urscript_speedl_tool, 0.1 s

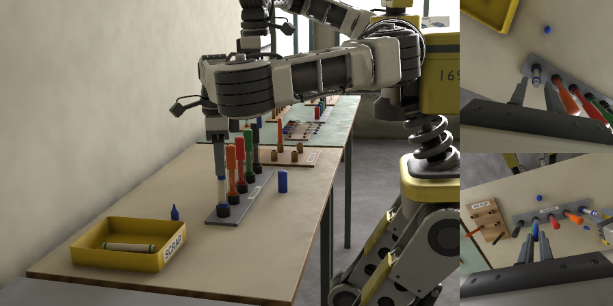R 58 202 1279, 0 100 0, -29 0 -96, 12. L -38 343 1086, 0 100 0, 1 0 100, 34. Base. Camera 464, -1 28 96, 100 5 0

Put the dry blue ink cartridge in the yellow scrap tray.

speedl(in_tool([0.000, 0.000, 0.000, 0.00, 0.00, 0.00]), a=5) # right
rq_move(255) # right
speedl(in_tool([-0.002, -0.003, 0.007, -0.02, 0.02, -0.02]), a=5) # left
rq_move(176) # left
set_base([0.000, 0.000, 0.00])
